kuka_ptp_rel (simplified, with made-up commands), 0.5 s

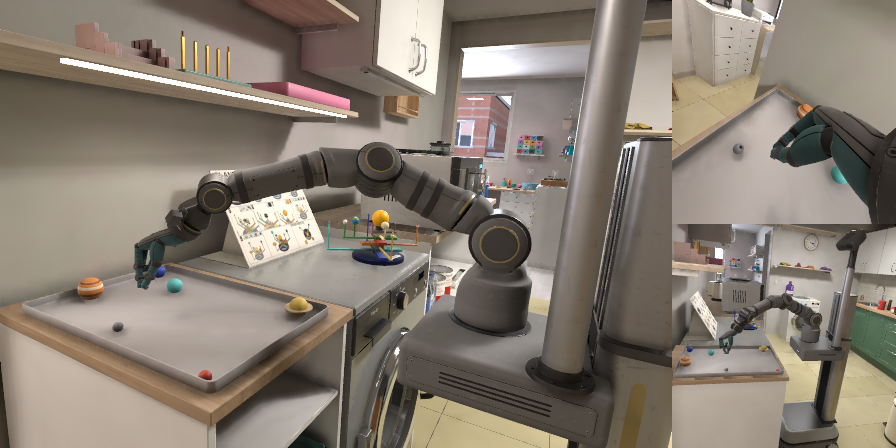R joints -7 59 39 56 -47 34 49, 638 318 81, -3 34 -94, 100 9 0, 0, tips 13 34 105, 14 42 105, 5 37 58. Torso joints 526. Base. Camera -19 793 348, 46 -87 -18, -88 -48 5

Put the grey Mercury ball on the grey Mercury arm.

PTP_REL {A1 0.50, A2 -0.34, A3 0.16, A4 0.61, A5 0.13, A6 -0.26, A7 -0.09}
SET_base({forward 4.8, left 85.7, turn_left 0.10})
